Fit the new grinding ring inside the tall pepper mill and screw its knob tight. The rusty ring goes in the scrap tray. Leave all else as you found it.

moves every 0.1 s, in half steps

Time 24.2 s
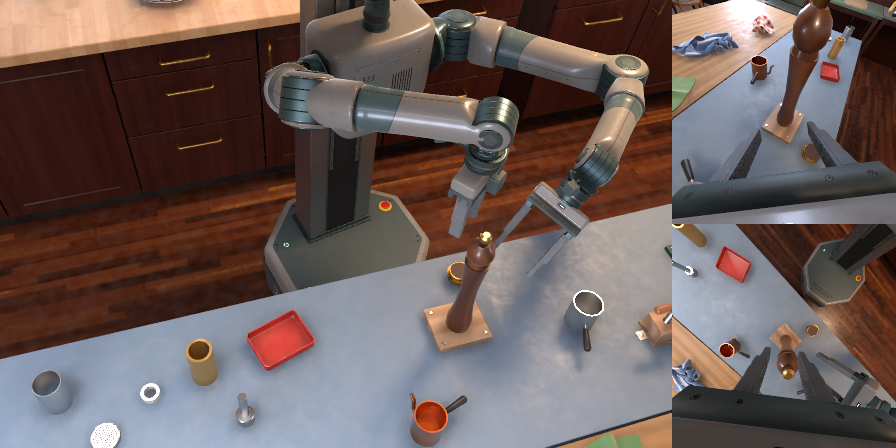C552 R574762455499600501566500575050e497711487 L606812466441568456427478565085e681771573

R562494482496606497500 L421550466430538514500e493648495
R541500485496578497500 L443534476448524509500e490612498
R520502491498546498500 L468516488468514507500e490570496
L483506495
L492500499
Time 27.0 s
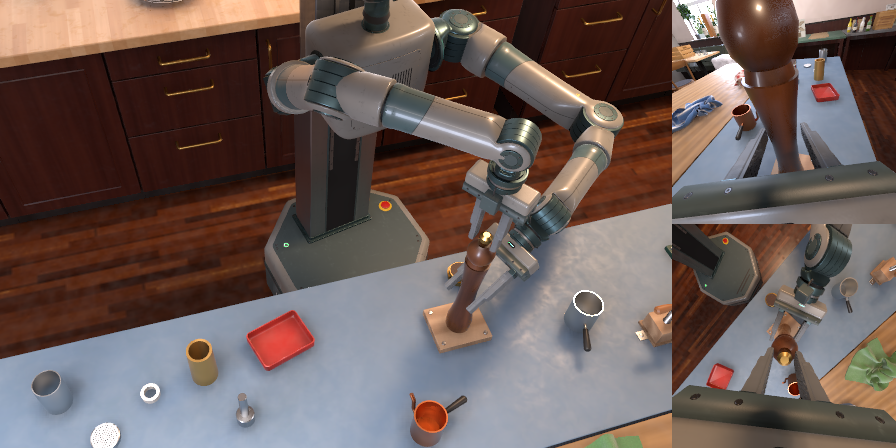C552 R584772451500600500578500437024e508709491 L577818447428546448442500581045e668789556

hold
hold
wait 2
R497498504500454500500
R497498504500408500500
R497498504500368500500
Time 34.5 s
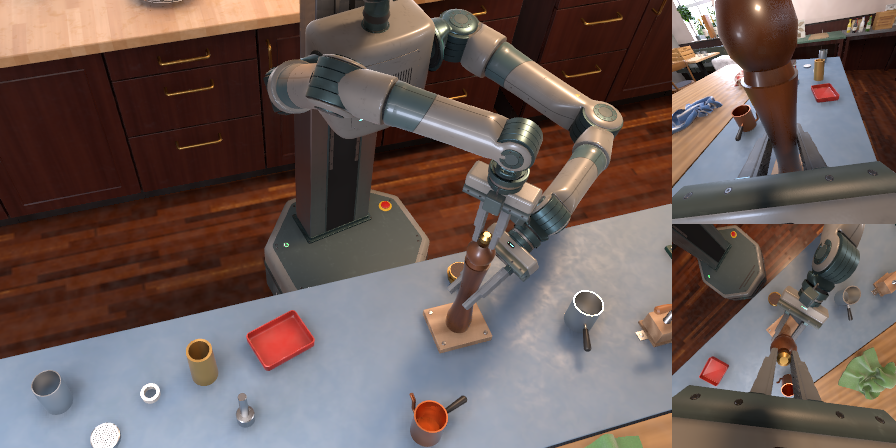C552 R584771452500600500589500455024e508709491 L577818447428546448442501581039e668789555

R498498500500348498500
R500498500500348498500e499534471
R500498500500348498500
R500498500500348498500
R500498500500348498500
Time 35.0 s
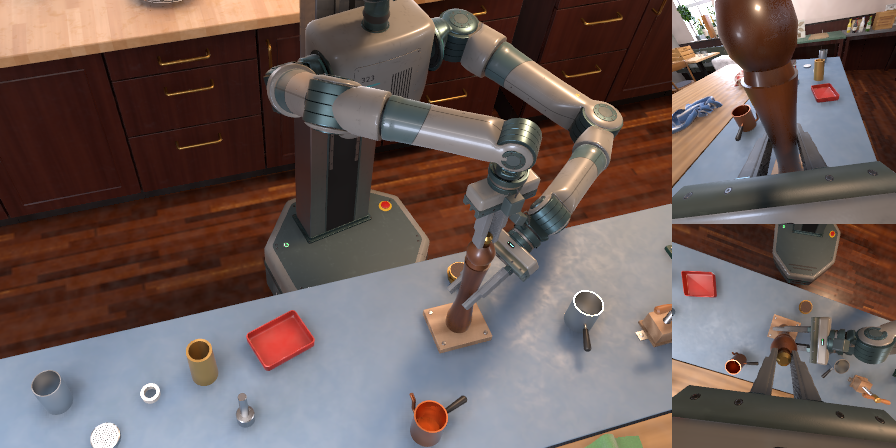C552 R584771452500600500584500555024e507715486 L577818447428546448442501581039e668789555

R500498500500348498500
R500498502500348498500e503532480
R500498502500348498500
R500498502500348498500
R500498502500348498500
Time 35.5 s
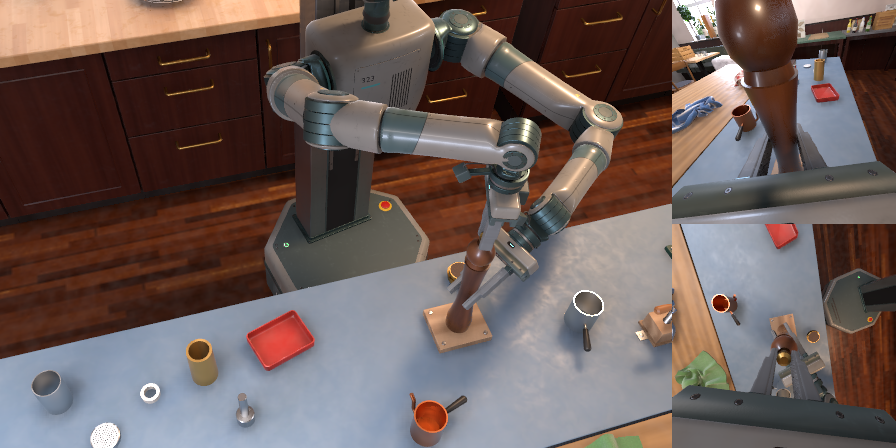C552 R584771451500600500495500600024e506720482 L577818447428546448442501581039e668789555

R500498502500348498500
R500498502500346500500e511526486
R500498502500346500500
R500498502500348500500
R500498502500348500500
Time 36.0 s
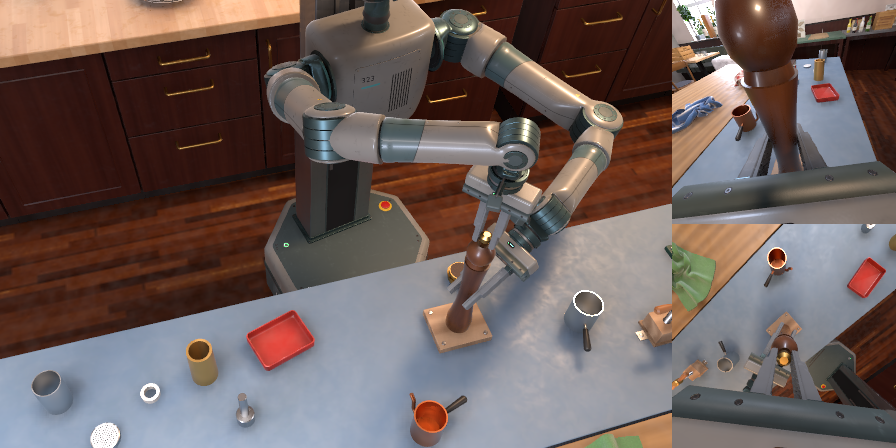C552 R584771451500600500411500546024e506725479 L577818447428546448442501581039e668789555

R500498502500348500500
R500498502500348500500e512522490
R500498502500348500500
R500498502500350500500
R500498502500384500500
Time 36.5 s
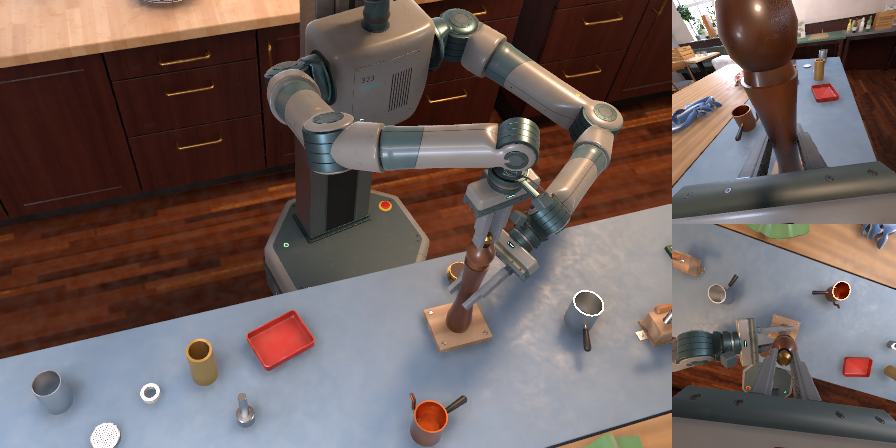C552 R584771451500600500415500447024e507730477 L577818447428546448442501581039e668789555

R498498502500430500512
hold
hold
hold
R499498504
hold
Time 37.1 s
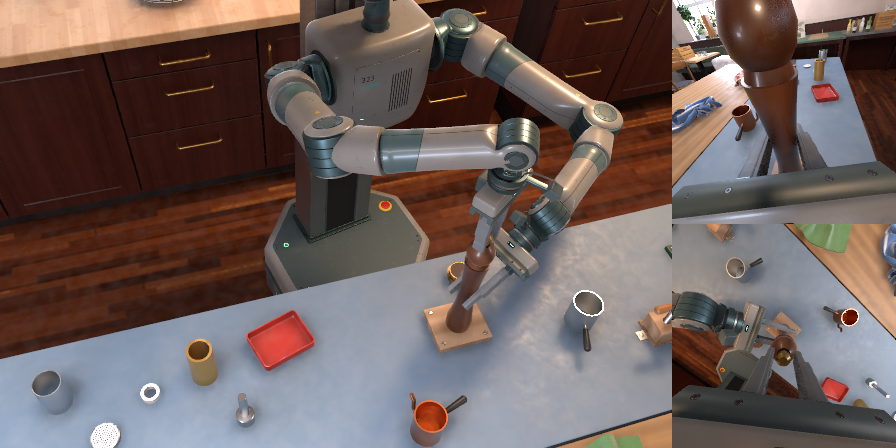C552 R584771451500600500435500424036e507731476 L577818447428546448442501581039e668789555

hold
hold
R497498504500546500500e504478513
R497498504500592500500
R498496502500632500500e502464521
R498498502500646500500
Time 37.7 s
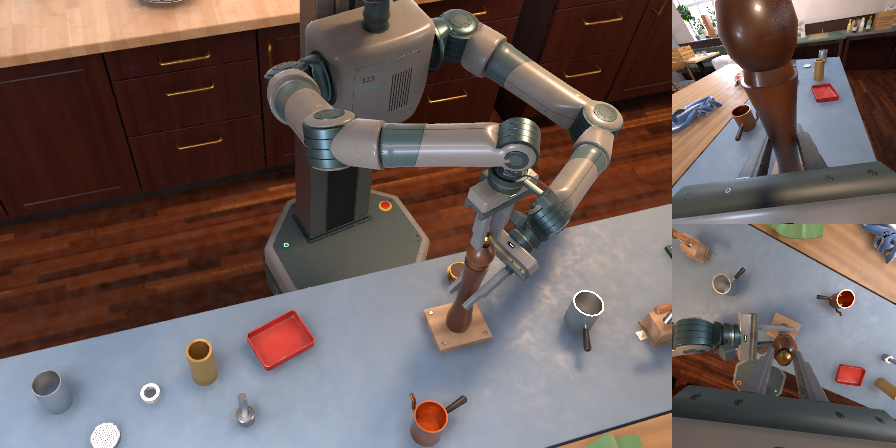C552 R584771451500600500412500453036e506727478 L577818447428546448442501581039e668789555

R498498502500650500500
R498498502500652500500
R497498504500652500500
R498498502500654500500e508478514
R499498504500652500500
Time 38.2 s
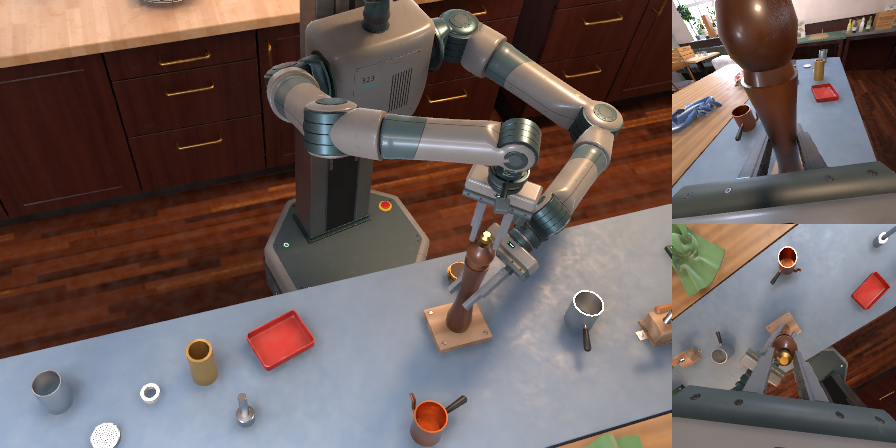C552 R584771451500600501414499551036e506722481 L577818447428546448442501581039e668789555

R500498502498652500500
R499498504498652500500
R498498502500652500500e509476520
R498498502500648500500
R498496502500644500500
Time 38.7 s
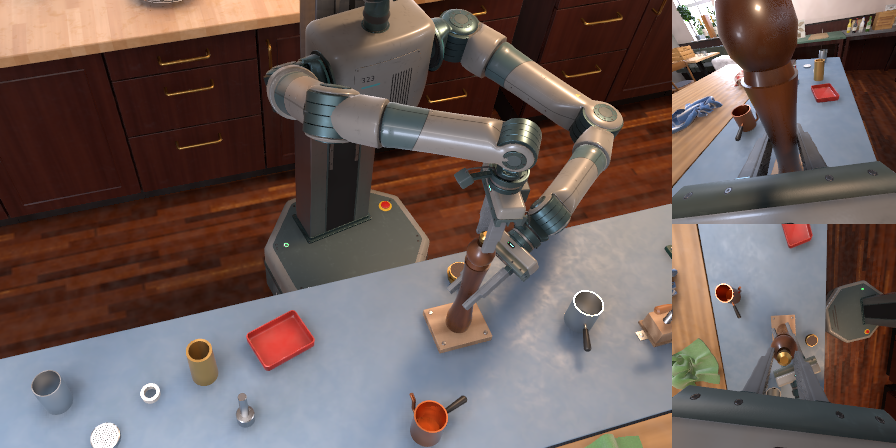C552 R584771451500600501501499600036e506717485 L577818447428546448442501581039e668789555

R498496502498644500500
R498496502498648500500
R497498504500650500500
R499498504500652500500
R500500502500652500500
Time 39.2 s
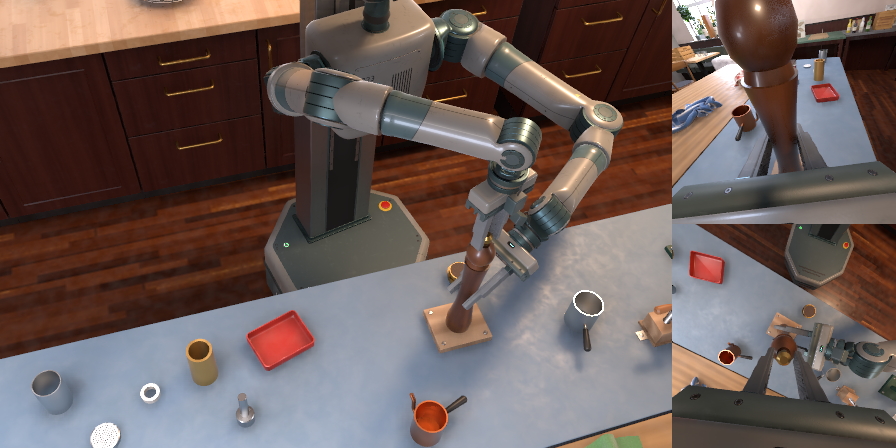C552 R584771452500600501585500553036e507712489 L577818447428546448442501581039e668789555

R500498502498652500500
R498498502498652500500
R497498504500652500500
R497498504500652500500e525476531
R498498502500652500500
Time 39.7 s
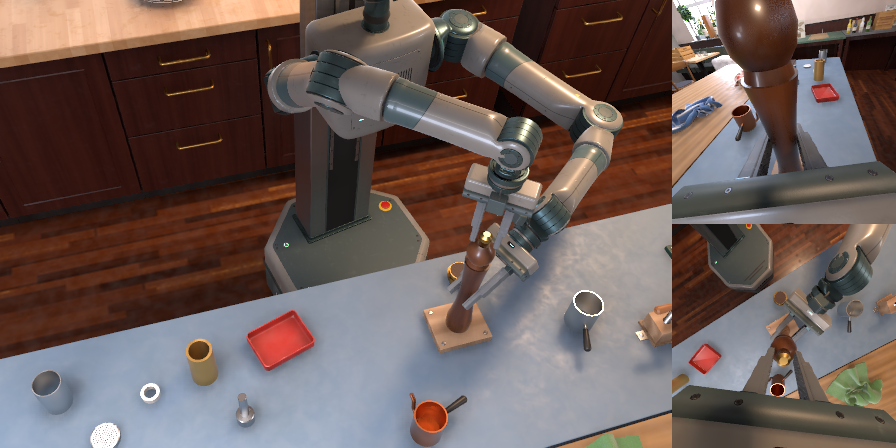C552 R584771452500600500588500453036e509706494 L577818447428546448442501581039e668789555

R498496502500652500500
R498496502500650500500
R498496502500616500500
R498498502500570500500
hold
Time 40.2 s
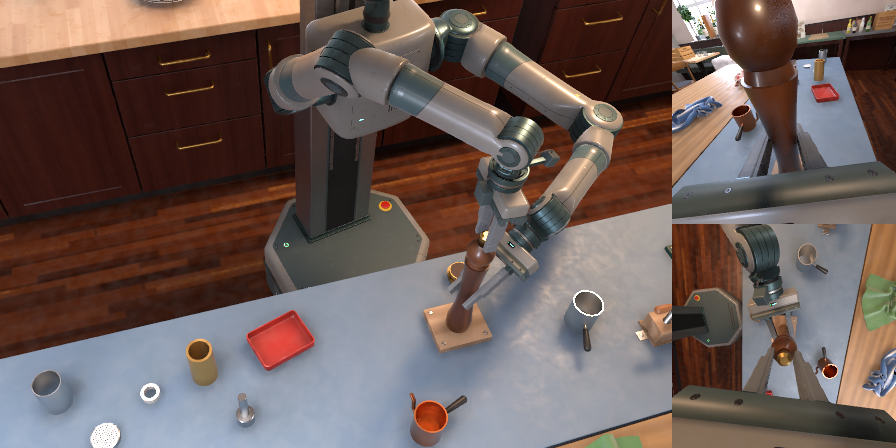C552 R584771452500600500519500402036e513702500 L577818447428546448442501581039e668789555

R498498502500508500478
hold
hold
hold
R497498504500496500500
R497498504500462500500
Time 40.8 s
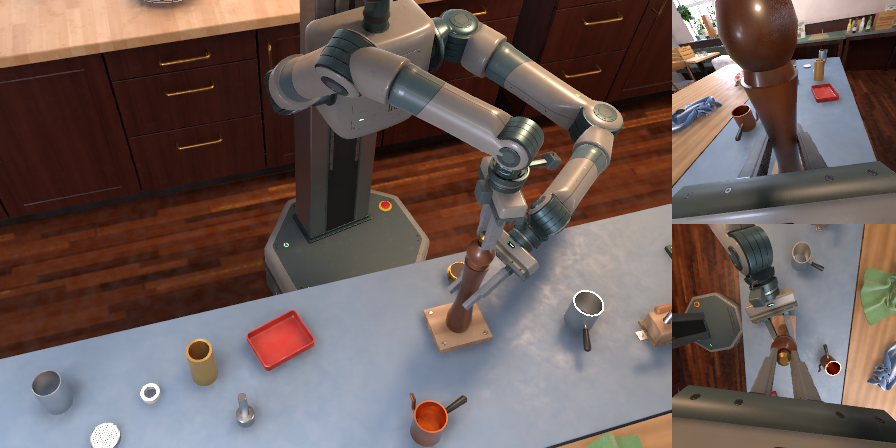C552 R584771452500600500516500401024e513702500 L577818447428546448442501581039e668789555

R497498504500418500500
R498498502500378500500
R498498502500358500500
R498498502500350500500
R498498502500348500500
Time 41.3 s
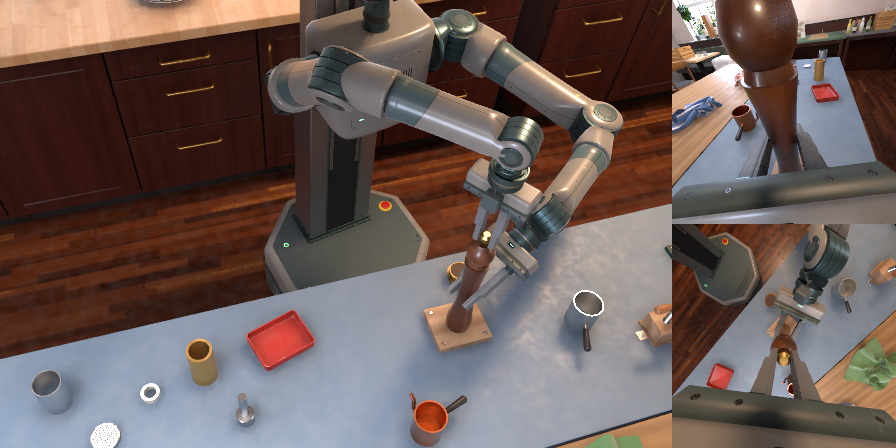C552 R584771452500600500584500446024e510706495 L577818447428546448442501581039e668789555

R498498502500348498500
R498498502500348498500e493534468
R500498502500348498500
R500498502500348500500
R500498502500348500500
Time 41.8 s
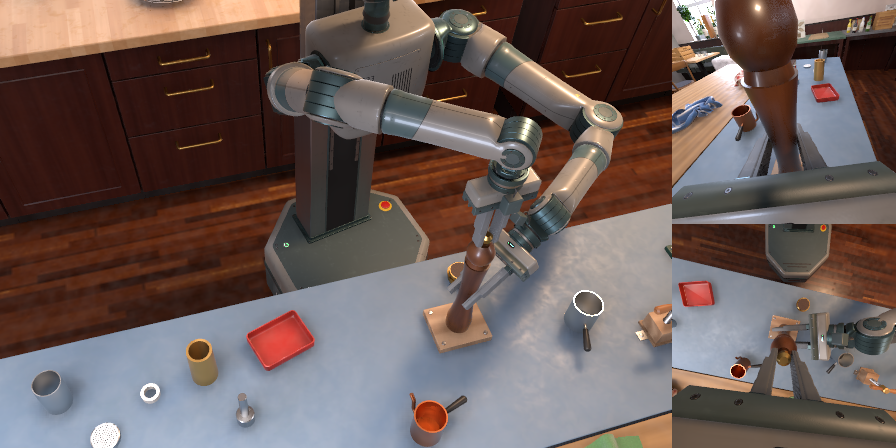C552 R584771452500600500593500536024e507712489 L577818447428546448442501581039e668789555

R500498502500348498500
R500498502500348498500
R500498502500348498500e504532476
R499498504500348500500
R499498504500348500500
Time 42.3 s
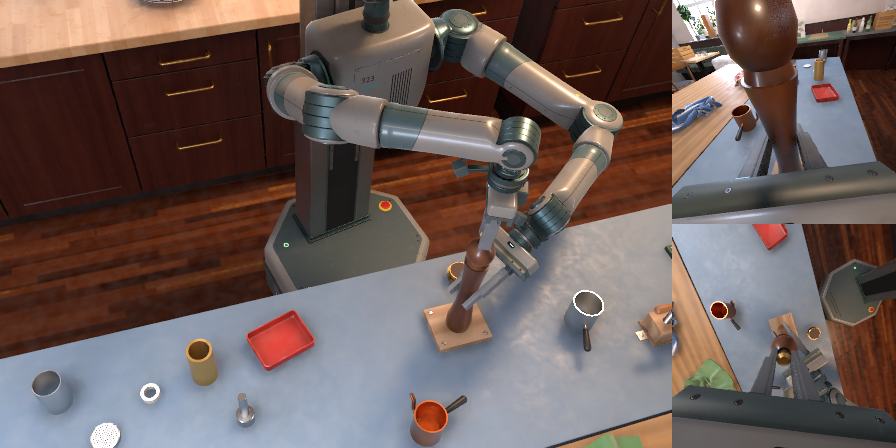C552 R584771452500600500506500600024e506718484 L577818447428546448442501581039e668789555

R499498504502348500500
R499498504502348500500
R499498504502348500500e511530484
R499498504502348500500
R499498504502348500500
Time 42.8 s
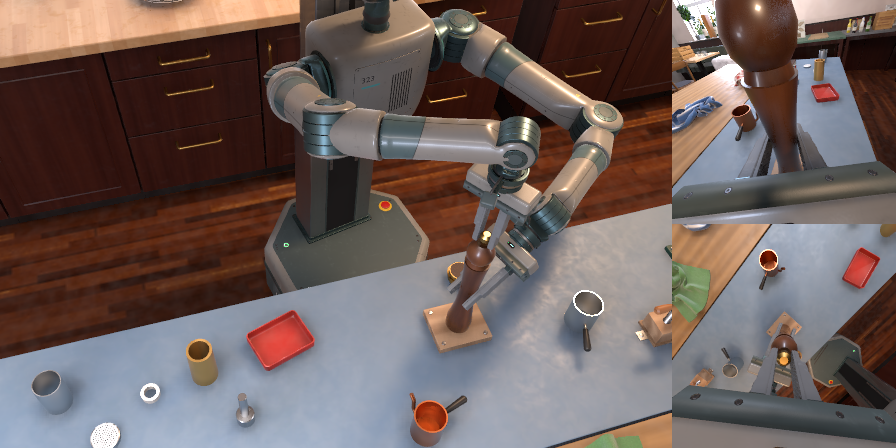C552 R584771451500600500417500556024e506723480 L577818447428546448442501581039e668789555

R499498504502348500500
R499498504502348500500e512526488
R499498504500348500500
R499498506500346500500
R499498504500350500500
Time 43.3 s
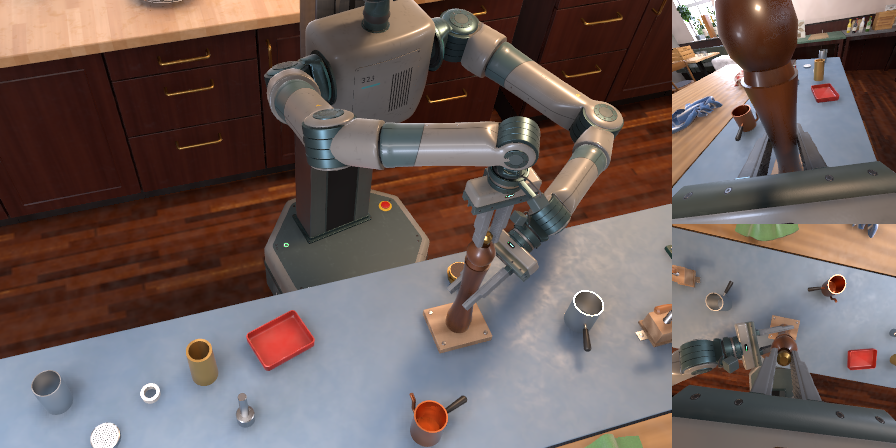C552 R584771451500600500410500456024e506728478 L577818447428546448442501581039e668789555

R499498504500384500500
R499498504500430500512
hold
hold
hold
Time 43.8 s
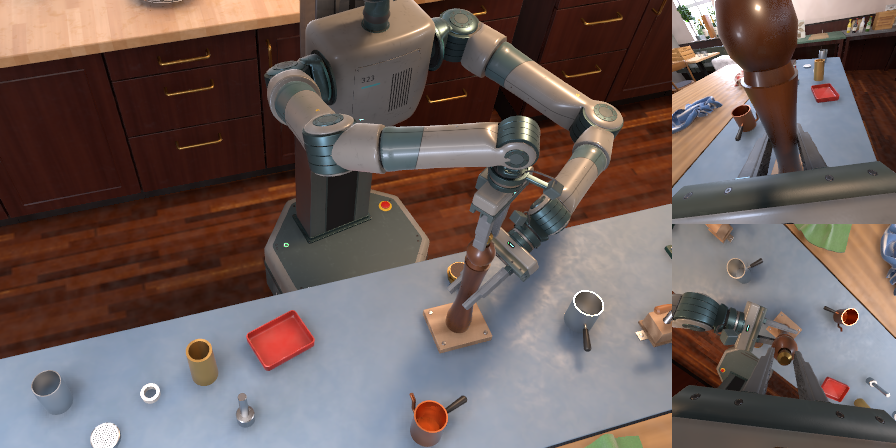C552 R584771452500600500435500424036e507730476 L577818447428546448442501581039e668789555

R498500502
hold
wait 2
R497498504500546500500e507488507
R497498504500592500500e505468517
R499496504500632500500
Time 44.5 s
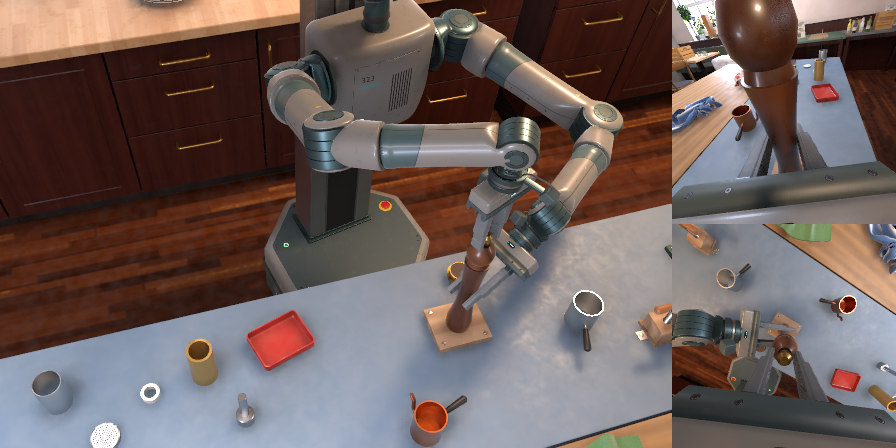C552 R584771452500600500417500445036e506728477 L577818447428546448442501581039e668789555

R498496502500646500500e504466521
R498498502500652500500
R498498500500652500500
R498498502500652500500
R500498502500652500500e507476517
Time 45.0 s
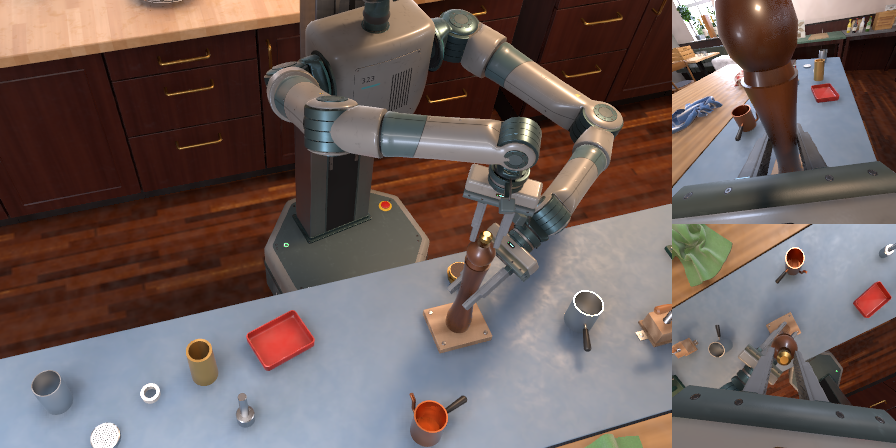C552 R584771452500600500410499543036e506722481 L577818447428546448442501581039e668789555

R497498504500652500500
R498498502498652500500
R497498504498652500500
R500498502498652500500
R500498502500648500500
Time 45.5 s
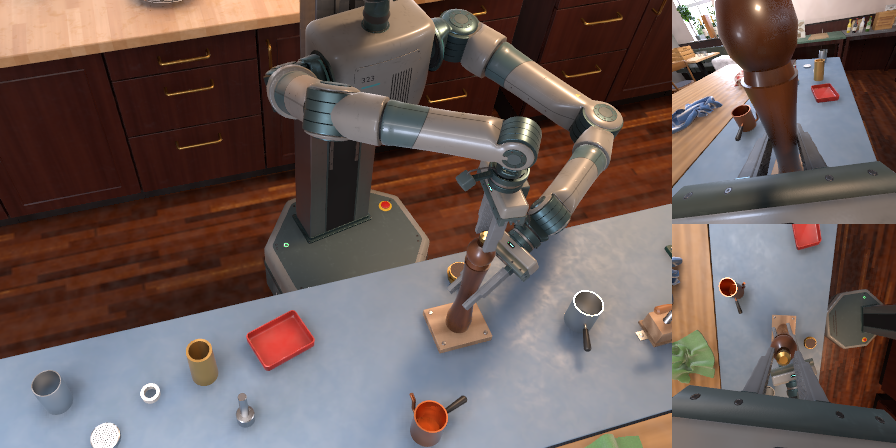C552 R584771452500600500491500600036e506717485 L577818447428546448442501581039e668789555

R500498502500644500500
R498498502500644498500
R498498502498648500500
R498498502498650500500
R497498504500652500500e518474525
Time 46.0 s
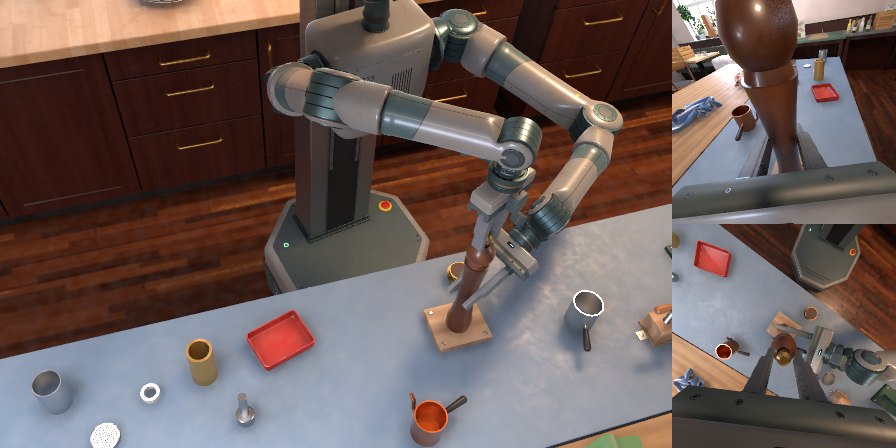C552 R584771452500600500579500561036e507712488 L577818447428546448442501581039e668789555

R499498504500652500500
R498498502500652500500
R498498502498652500500
R498498502498652500500
R498498502500652500500e529476533
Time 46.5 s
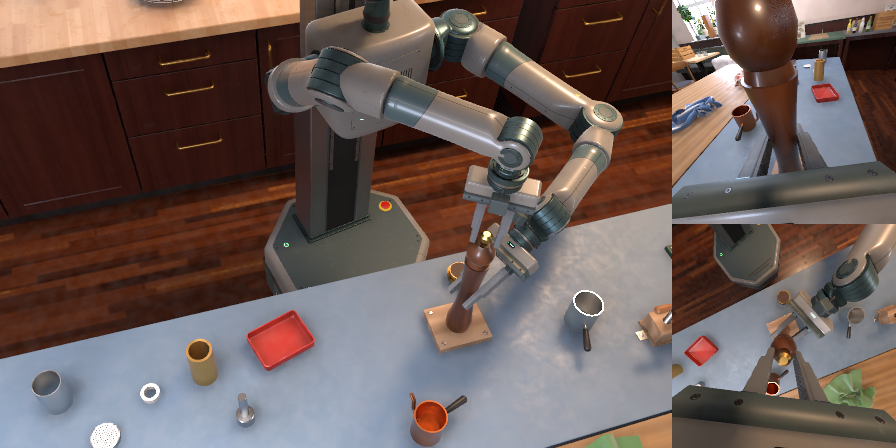C552 R584771452500600500592500462036e509706494 L577818447428546448442501581039e668789555

R498498502500652500500
R498498502500652500500
R498496502500648500500
R498498502500614500500
R498498502500570500500
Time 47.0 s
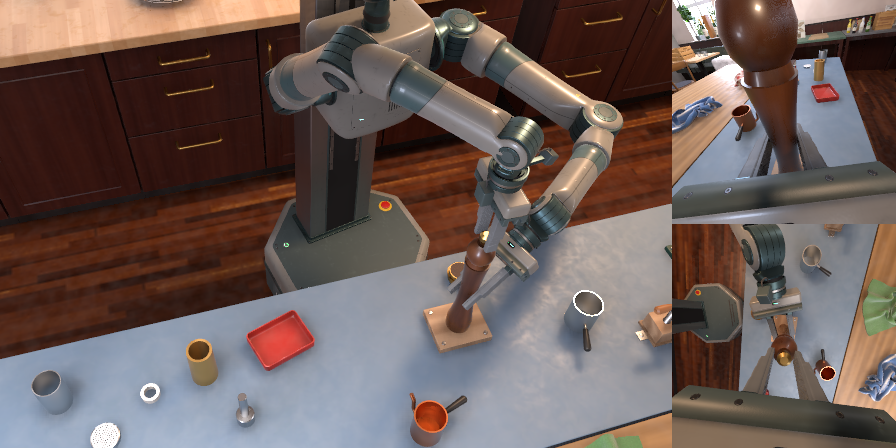C552 R584771452500600500522500403036e514701502 L577818447428546448442501581039e668789555

hold
R498498502500510500478
hold
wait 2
R497498504500496500500
R497498504500462500500e489524470
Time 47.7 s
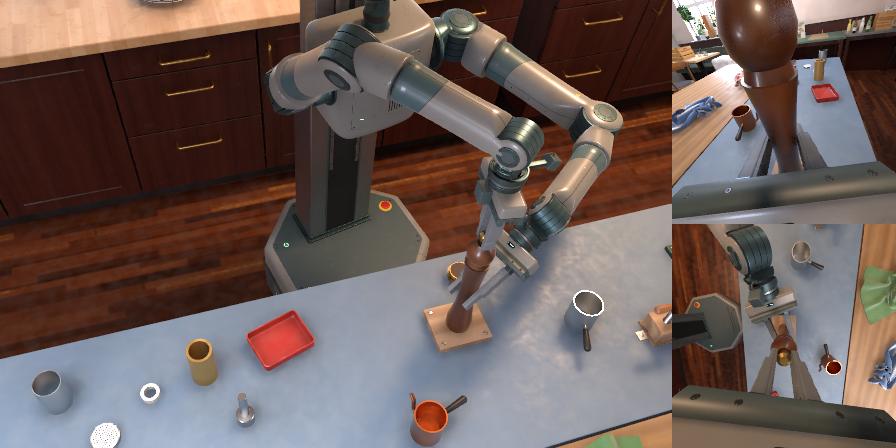C552 R584771452500600500515500401024e515700502 L577818447428546448442501581039e668789555

R497498504500416500500
R498498502500376500500
R498498502500358500500
R498498502500352500500
R500498502500350500500
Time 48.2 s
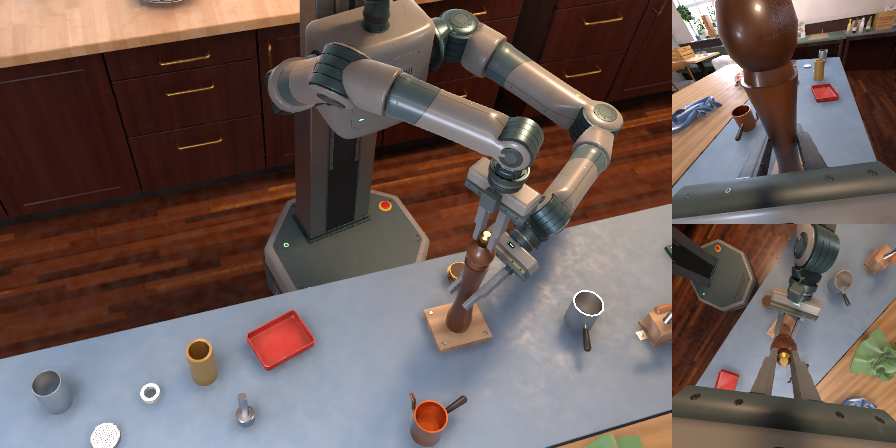C552 R584771452500600500578500437024e510706495 L577818447428546448442501581039e668789555

R500498502500348498500
R500498502500348498500
R499498504500348498500
R499498504500348500500
R499498504500348500500e501534474
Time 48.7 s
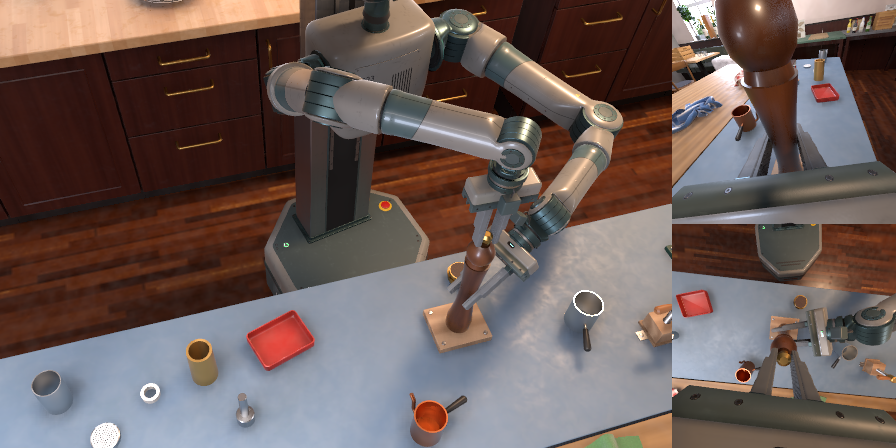C552 R584771452500600500594500535024e507712488 L577818447428546448442501581039e668789555

R500498502500348500500
R500498502502348500500
R500498502502348500500
R499498504502348500500e506534479
R499498504500348500500
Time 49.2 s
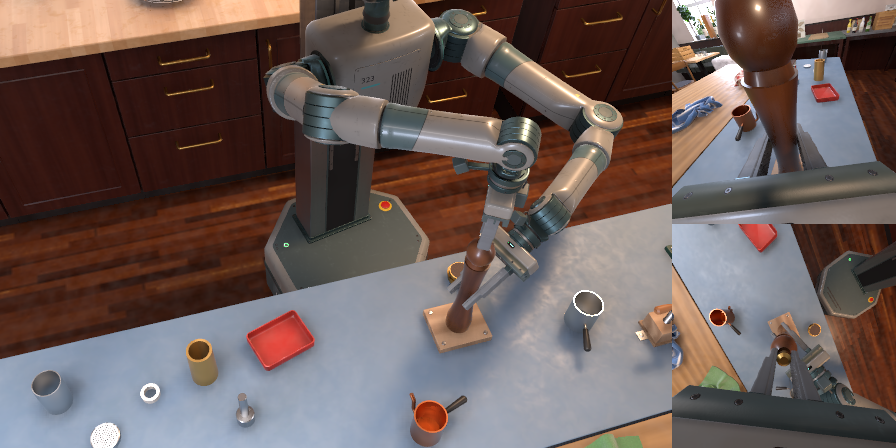C552 R584771451500600500517500599024e506718483 L577818447428546448442501581039e668789555

R499498504500348500500
R499498504502346500500
R499498504502346500500e511530484
R499498504502348500500
R499498504502348500500
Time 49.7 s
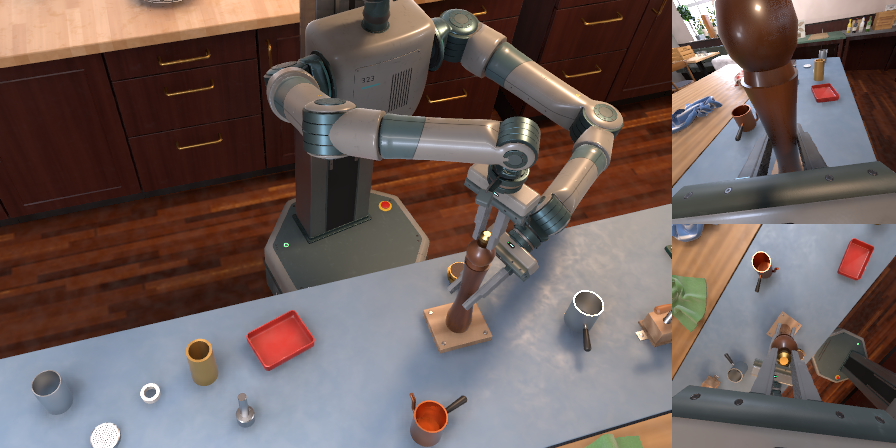C552 R584771451500600500423500564024e506723480 L577818447428546448442501581039e668789555

R499498504502348500500
R499498504502348500500
R499498504500348500500e514524490
R499498504500348500500
R499498504500350500500
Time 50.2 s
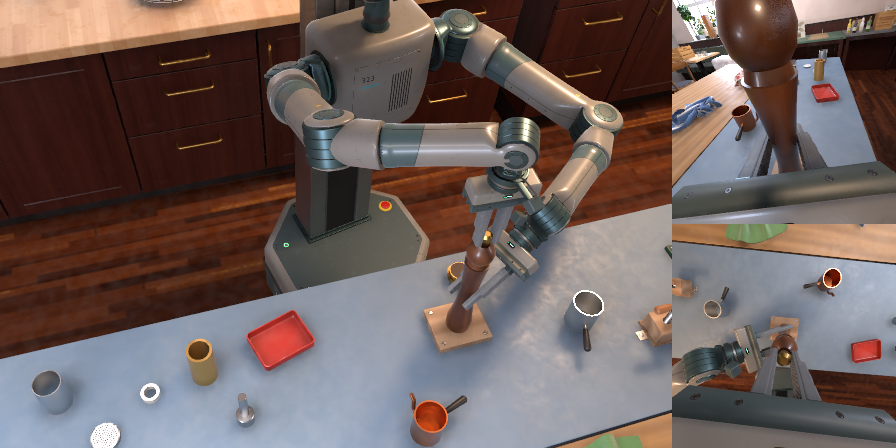C552 R584771451500600500406500466024e506728478 L577818447428546448442501581039e668789555

R499498504500384500500
R499498504500430500512
hold
R497498504
hold
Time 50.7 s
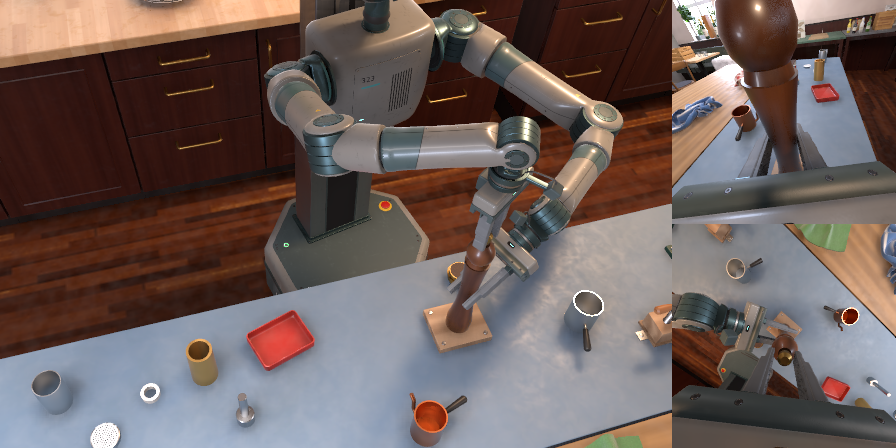C552 R584771452500600500434500424036e507730477 L577818447428546448442501581039e668789555

hold
R498498502500546500500e506482509
R498498502500592500500e503468517
R500496502500632500500
R498496502500646500500
